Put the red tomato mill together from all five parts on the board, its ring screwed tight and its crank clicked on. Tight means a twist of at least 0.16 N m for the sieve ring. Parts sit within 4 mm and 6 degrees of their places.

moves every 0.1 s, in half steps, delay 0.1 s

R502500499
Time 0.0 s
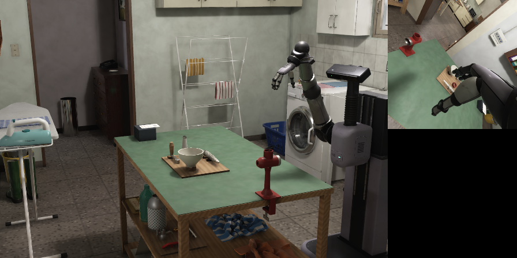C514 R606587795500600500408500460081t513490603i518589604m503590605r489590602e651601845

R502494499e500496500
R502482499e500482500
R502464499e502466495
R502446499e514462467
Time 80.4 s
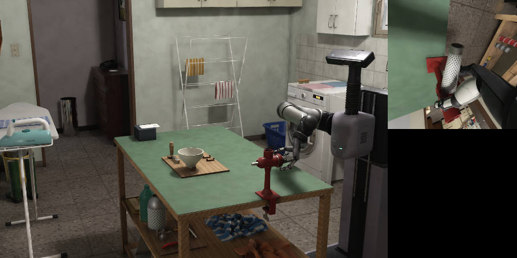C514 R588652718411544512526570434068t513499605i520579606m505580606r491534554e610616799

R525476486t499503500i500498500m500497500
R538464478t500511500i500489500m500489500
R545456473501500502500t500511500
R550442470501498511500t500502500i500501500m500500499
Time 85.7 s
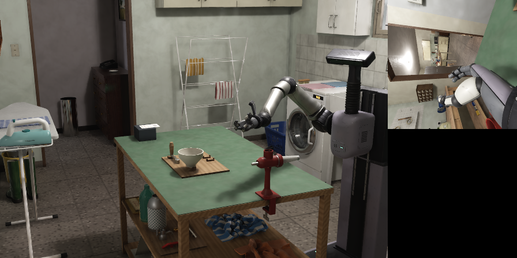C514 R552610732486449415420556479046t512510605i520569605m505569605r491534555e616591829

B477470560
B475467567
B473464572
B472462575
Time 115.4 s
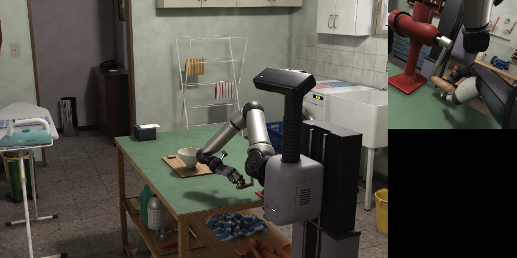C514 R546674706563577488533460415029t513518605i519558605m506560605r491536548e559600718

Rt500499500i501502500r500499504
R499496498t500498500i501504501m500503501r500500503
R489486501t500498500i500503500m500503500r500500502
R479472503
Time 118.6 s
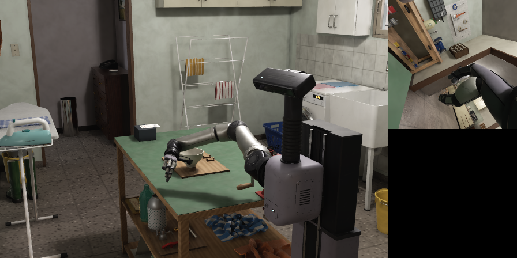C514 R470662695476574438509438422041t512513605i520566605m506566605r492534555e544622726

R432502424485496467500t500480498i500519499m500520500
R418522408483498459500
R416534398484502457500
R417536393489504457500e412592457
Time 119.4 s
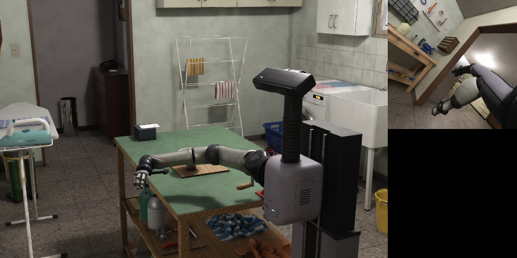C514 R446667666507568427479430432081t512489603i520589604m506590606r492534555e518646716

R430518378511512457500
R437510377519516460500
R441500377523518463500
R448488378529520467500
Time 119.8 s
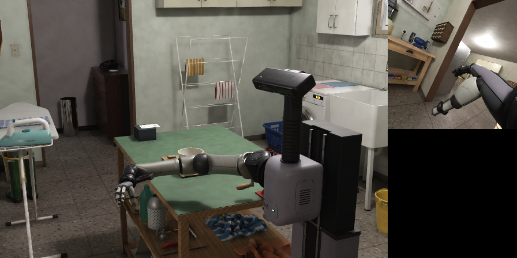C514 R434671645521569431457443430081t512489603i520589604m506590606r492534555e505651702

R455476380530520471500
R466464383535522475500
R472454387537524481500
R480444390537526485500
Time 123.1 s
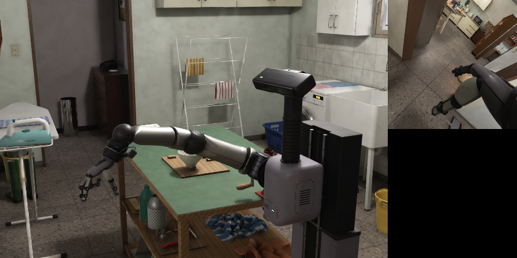C514 R425633581508598481409499458081t512489603i520589604m506590606r492534555e497611648

B492500501
B485501502
B479501503
B473502503
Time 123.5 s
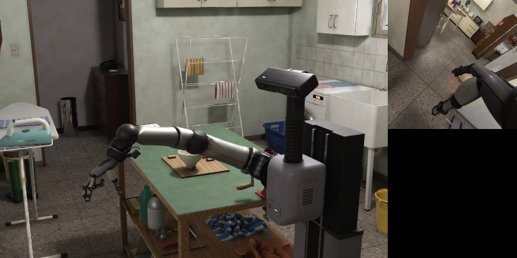C514 R429633582508598481410499457081t512489603i520589604m506590606r492534555e500610649

B466502504
B460502505
B456502506
B451503506
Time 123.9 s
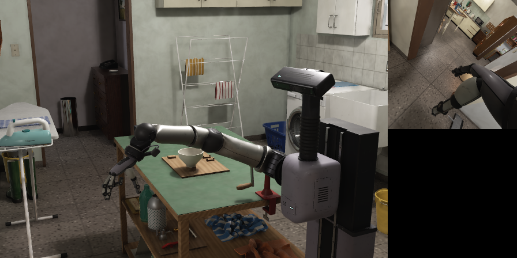C514 R445633585508598481410499456081t512489603i520589604m506590606r492534555e513610652

B446503507
B442503507
B438503508
B435504508
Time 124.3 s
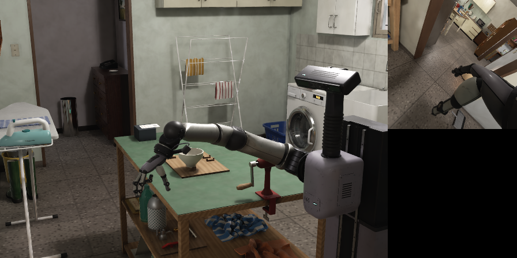C514 R469633590508598481411499454081t512489603i520589604m506590606r492534555e534610659

B433504508
B431503509
B429503509
B427504509
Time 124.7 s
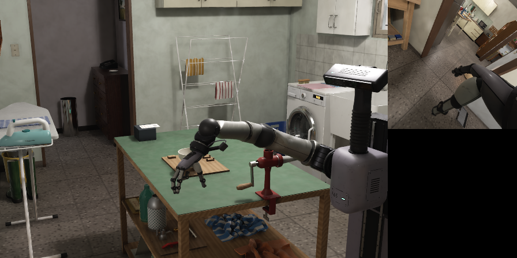C514 R498633596509598482412499452081t512489603i520589604m506590606r492534555e561610667

B427504509
B428504509
B429504509
B430503509
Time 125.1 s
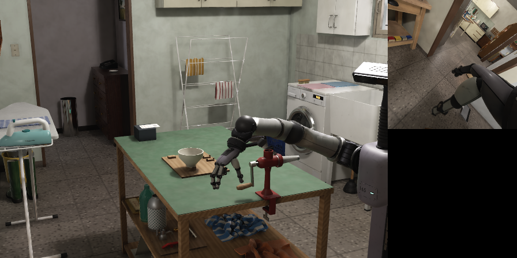C514 R529633605509598482414499449081t512489603i520589604m506590606r492534555e590610677

B432503509
B434503509
B437504508
B441503507
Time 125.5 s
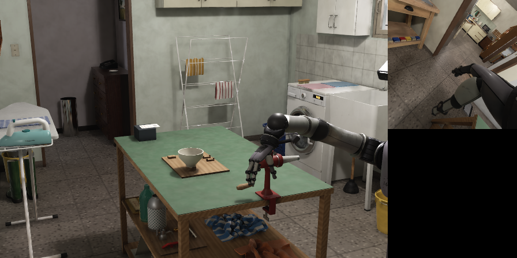C514 R558633613510598482415499447081t512489603i520589604m506590606r492534555e617611687

B445503507
B450503507
B454503506
B459502505
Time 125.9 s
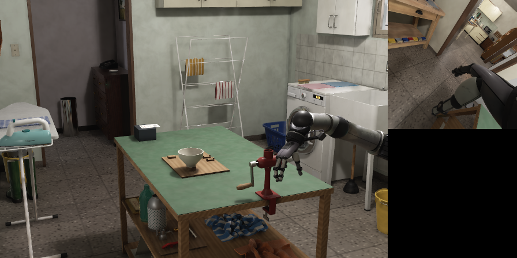C514 R580633620510598482416499445081t512489603i520589604m506590606r492534555e639611695

B465502504
B471501503
B477501503
B484501502
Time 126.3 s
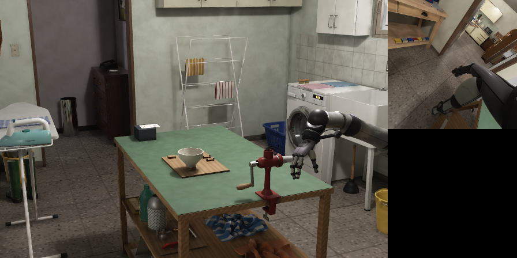C514 R594633625510598482417499444081t512489603i520589604m506590606r492534555e653610701

B490501501
B496500501
B498494502
B497485503
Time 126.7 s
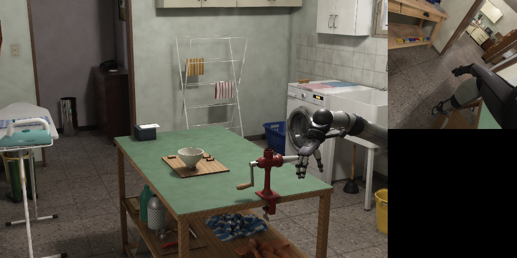C514 R598633626510598482417499444081t512489603i520589604m506590606r492534555e658611703

B495474505
B493464507
B491454508
B489447510
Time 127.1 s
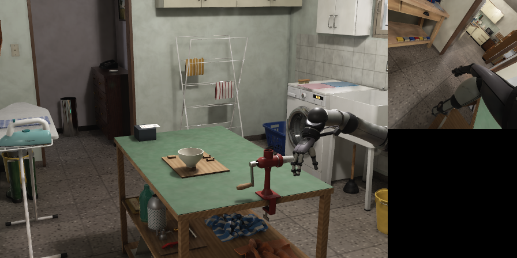C514 R595633635511598483418499443081t512489603i520589604m506590606r492534555e654610712

B488442511
B488438512
B488435512
B487435513
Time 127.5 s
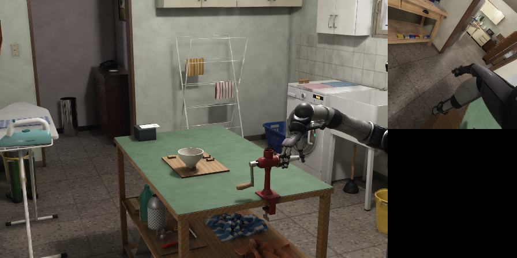C514 R588633655511598483420499440081t512489603i520589604m506590606r492534555e645610732

B487437512
B488441511
B490446510
B491453509
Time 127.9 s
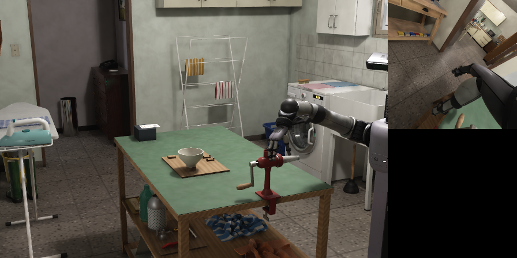C514 R579633675512598483422499437081t512489603i520589604m506590606r492534555e634611755

B492461508
B494471506
B496481504
hold
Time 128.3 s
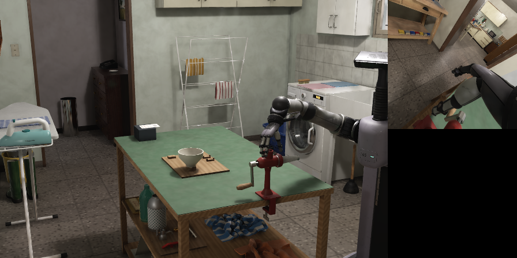C514 R574633686512598483424499435081t512489603i520589604m506590606r492534555e626610768

hold
hold
hold
hold
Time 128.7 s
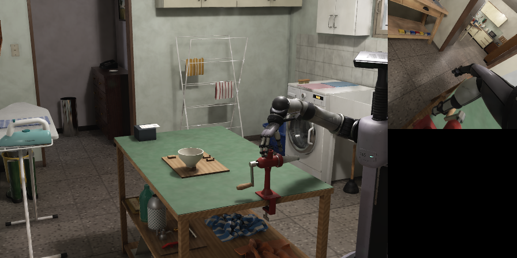C514 R575633686512598484424499435081t512489603i520589604m506590606r492534555e626610770

hold
hold
hold
hold
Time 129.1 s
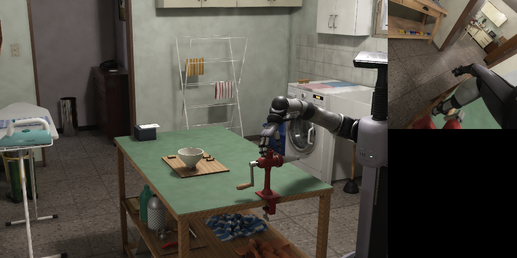C514 R574633687512598484424499435081t512489603i520589604m506590606r492534555e626611770

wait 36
R495494518503508503500
R487490534509518505500
R478486557515526509500
R472486568518530510500
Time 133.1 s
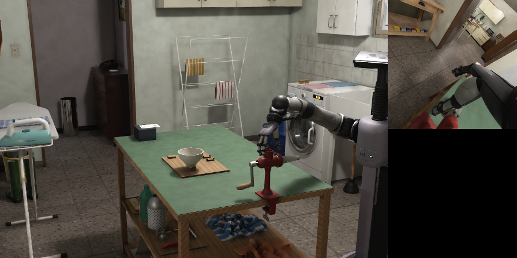C514 R573632690510599486420499440081t512489603i520589604m506590606r492534555e625609772

R469488576518532511500
R467492577518534510500
R472496568517528508500
R479498554512522508500
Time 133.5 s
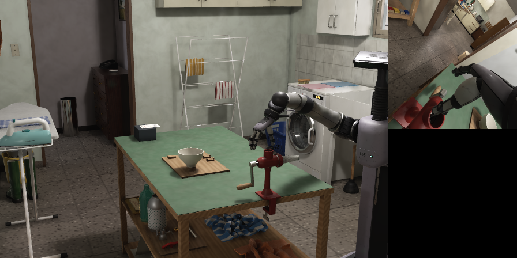C514 R567631703502600495410500456081t512489603i520589604m506590606r492534555e625605778

R490500531509514505500
R498500514
hold
hold
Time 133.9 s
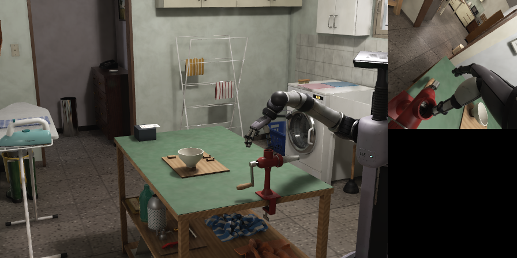C514 R564631709500600500407500464081t512489603i520589604m506590606r492534555e626603780

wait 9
R504496500
hold
hold
hold
R502498499
hold
hold
hold
hold
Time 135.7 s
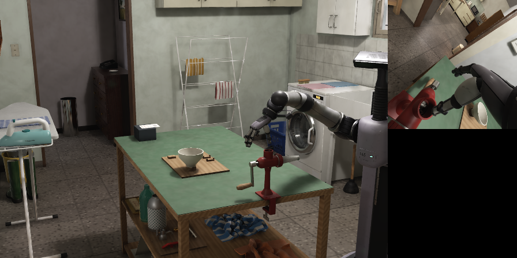C514 R564631709500600500407500464081t512489603i520589604m506590606r492534555e626603780

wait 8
R502516499e493510508
R502532499e486516513
R502546499
R502550499
R503548501
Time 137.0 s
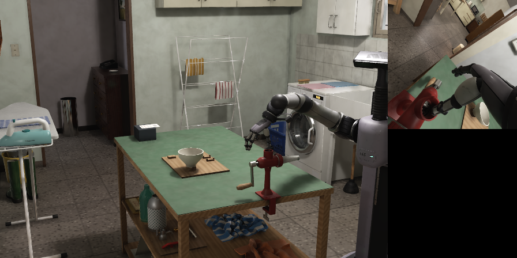C514 R564635709500600500407500464081t512489603i520589604m506590606r492534555e624605782

R504544500
R504536500
R502530499499500498500
R502524499502500495500
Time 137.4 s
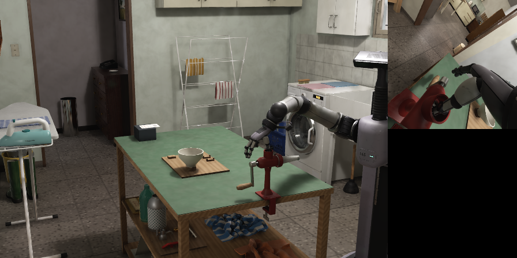C514 R564644709500600500407500464081t512489603i520589604m506590606r492534555e622607784

R502522499504500489500
R501520497507500486500
R501518497506500484500
R502516499505498487500
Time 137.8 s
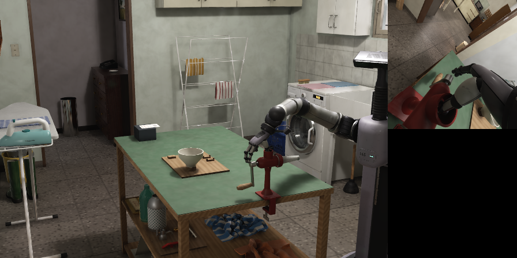C514 R564648709505600502407505464081t512489603i520589604m506590606r492534555e622609782

R502518499504498489500
R502514499503500492500t501501501
Rt501508502i500494501m500496500
Rt501508502m500495500
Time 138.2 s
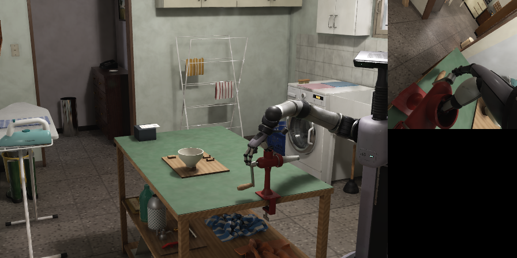C514 R564649709513599504408514464081t512488603i520589604m506590606r492534555e622611778

Rt501506502
Rt501506502i500499501m499500500
Rt502513503i500495501m500498500r500500499
Rt502522504i500490502m500493501r500500498
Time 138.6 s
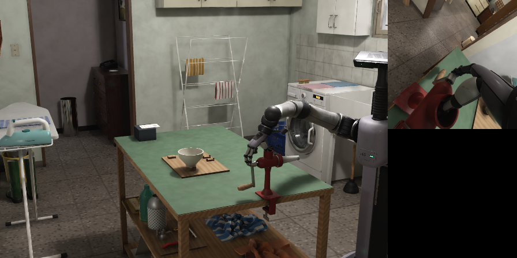C514 R564649709514599505408515464081t511489603i520585605m505586605r492534555e622611778

Rt503534502i499485501m500487500r500500497
Rt503540501i499483502m500485500
Rt503537501m500487500r500500498
Rt503531500i499485501r500500498
